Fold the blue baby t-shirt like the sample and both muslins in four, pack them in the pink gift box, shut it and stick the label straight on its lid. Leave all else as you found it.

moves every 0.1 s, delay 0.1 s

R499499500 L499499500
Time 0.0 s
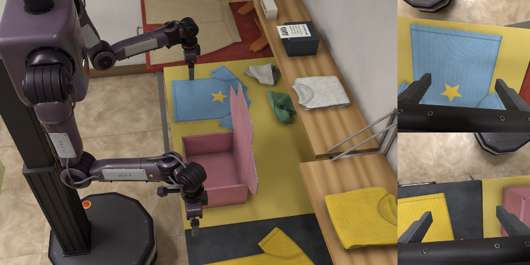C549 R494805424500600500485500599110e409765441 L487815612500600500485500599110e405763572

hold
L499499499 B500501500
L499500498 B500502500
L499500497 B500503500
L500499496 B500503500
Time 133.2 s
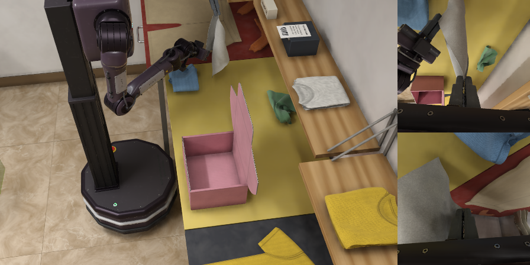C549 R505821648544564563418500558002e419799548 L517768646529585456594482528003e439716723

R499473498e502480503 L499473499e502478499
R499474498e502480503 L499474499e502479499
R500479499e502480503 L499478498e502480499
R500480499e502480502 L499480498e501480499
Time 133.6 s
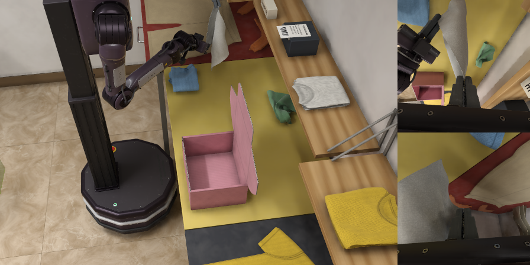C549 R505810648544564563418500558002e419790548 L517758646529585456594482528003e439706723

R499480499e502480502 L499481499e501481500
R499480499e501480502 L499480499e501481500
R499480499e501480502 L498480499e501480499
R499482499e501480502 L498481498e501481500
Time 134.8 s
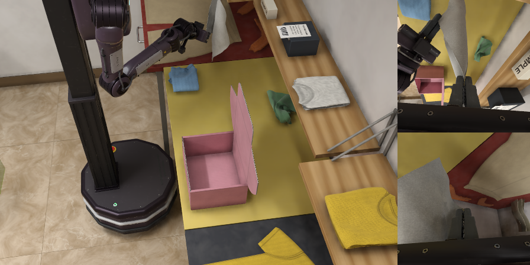C549 R505797648544564563418500558002e419775548 L517744646529585456594482528003e439691723

R499499499
hold
hold
hold
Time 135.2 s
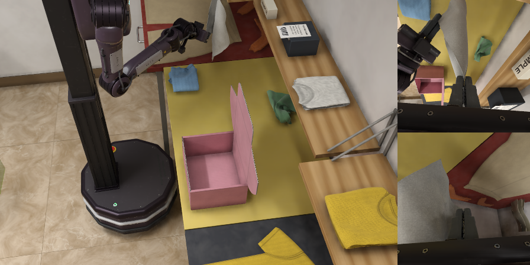C549 R505797648544564563418500558002e419775548 L517744646529585456594482528003e439691723

hold
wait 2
R499499499
R499499498 L498500499
R496499493499497501500 L497503498501501499500
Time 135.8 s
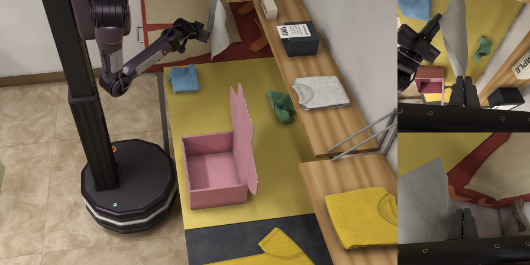C549 R505797648544564563418500558002e419775548 L517744646529585456594482528003e439691723

R493500487498494501500 L496506498502501498500
R492499483498493501500 L496507498502500498500
R493500480498494502500 L495509498502500499500
R495499479498493502500 L495510498502500499500
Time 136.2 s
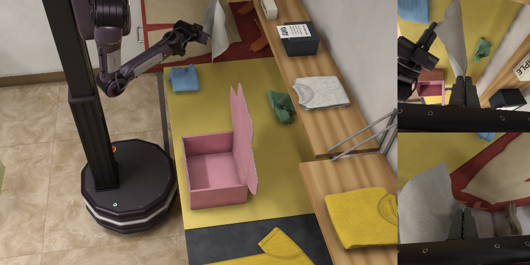C549 R503797643538566564414500551002e416774548 L516747646531585458594479527003e438692723

R497500477497493501500 L496511498502500498500
R498499473496495497500 L496513498503500498500
R499499469495496494500 L495514498503500499500
R501498465495497493500 L494515497503500499500
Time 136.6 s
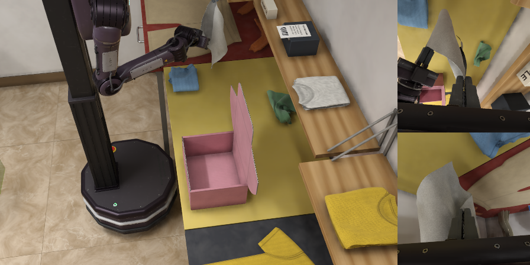C549 R502797632534569564410504543002e412774548 L514753646533586461594476526003e438694724

R502498463495497492500e493498485 L494516497503500498500
R503497464495497492500 L494517498503500498500
R503496466495497492500 L494517499504500499500
R505494468494498493500 L494518499504500499500
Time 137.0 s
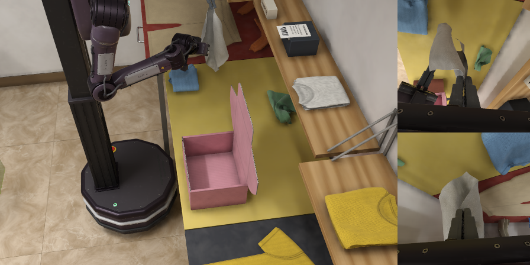C549 R503796617539570560409518538002e409773541 L512760645535587465593473525003e438696724

R507493470493498494500 L494519498503500499500
R508490472493498494500 L495519498503501499500
R509487474493498494500 L495519499504501499500
R509487478493497494500 L494518499504501499500e505503498
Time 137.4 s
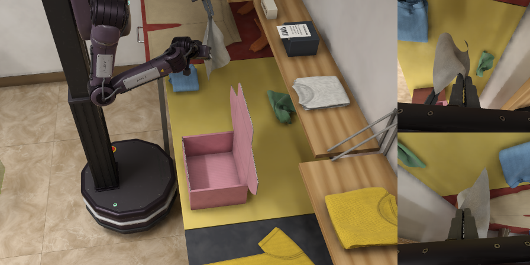C549 R507792604544571554411531533002e410772534 L510769645535588469593471523003e439699723

R509487482493497494500 L494516498503501499500e504503498
R509487485494498495500 L495513499503500499500e504504498
R507488488494498496500 L496512500503500499500e504503498
R507488490494498497500e520504505 L497510500503500500500
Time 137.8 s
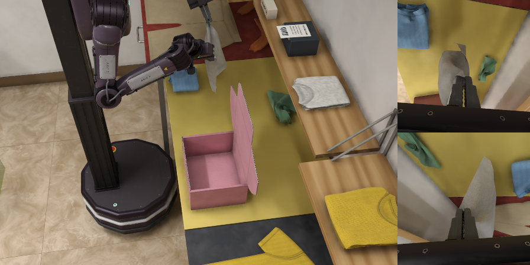C549 R511786597548572549412541526002e415773532 L508776644536589473593469521003e440701723

R507488492494498497500 L497509501504500500500
R507489494494498497500 L497508502504500500500
R507490495495499497500e524500496 L497506502504500500500
R504493496497500498500 L497504502
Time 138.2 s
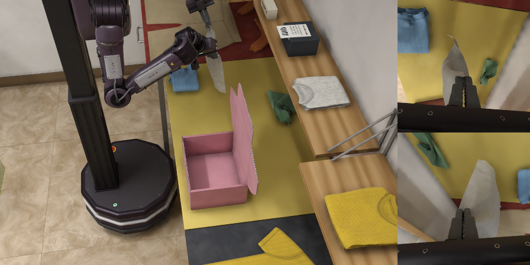C549 R514781595550574545414547519002e424774533 L507780644536590476593468519003e443702721

hold
hold
hold
R499500497
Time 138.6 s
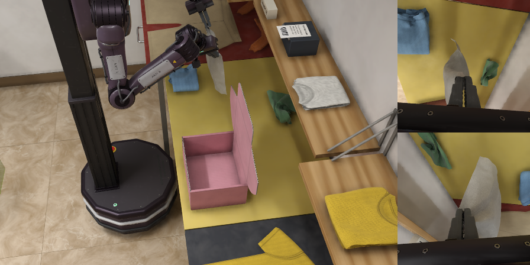C549 R515780594551574544414548518002e427774532 L507780643537590477593467519003e443702721

L499500504
hold
hold
hold
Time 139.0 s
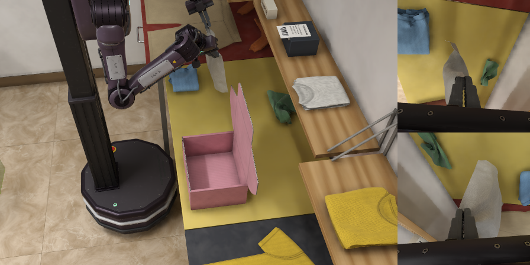C549 R515780594551574544414548518002e427774532 L507780643537590477593467519003e443702721

hold
hold
hold
hold
